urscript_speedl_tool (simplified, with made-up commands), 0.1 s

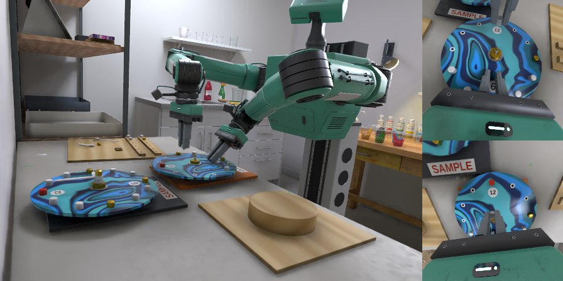R -67 186 861, 0 100 0, -61 0 79, 12. L 23 240 921, -59 72 -35, -51 0 86, 13. Base. Camera 292, 2 19 98, 100 -8 0

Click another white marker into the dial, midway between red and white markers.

right: speedl(in_tool([0.037, -0.204, 0.022, 0.01, 0.01, -0.07]), a=5)
right: rq_move(255)
left: speedl(in_tool([0.000, 0.000, 0.000, 0.00, 0.00, 0.00]), a=5)
left: rq_move(226)
set_base([0.000, 0.000, 0.00])
